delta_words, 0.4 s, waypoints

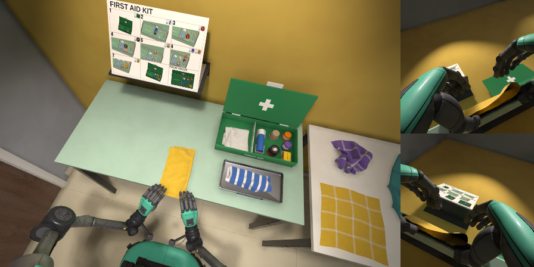R -35 1010 201, -23 17 96, -3 -98 17, 54, tips 15 12 124, 21 81 125, 4 81 125, -13 82 121, -28 84 110. L -129 1007 222, 64 17 75, -11 99 -13, 54, tips 15 -12 124, 21 -81 126, 4 -81 125, -13 -82 122, -28 -84 109. Base. Camera 1019, 5 87 48, 100 -5 0

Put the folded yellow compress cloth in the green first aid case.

R right 0 close 1t500501500i500501500r500500500l500500500 L right 1 down 3 away 3 tipaway 0 open 1t500500500i500500499m500500500r500501500l500500500 B500500500
